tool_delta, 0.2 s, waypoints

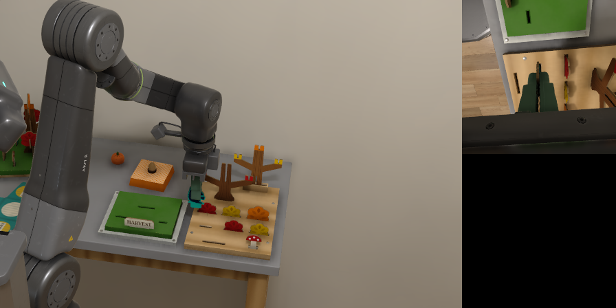R -15 1009 1304, 0 100 0, 13 0 99, 2. Base. Camera 1102, 3 57 82, 100 -6 0

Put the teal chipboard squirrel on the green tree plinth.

R551496486500500500498 B500500500
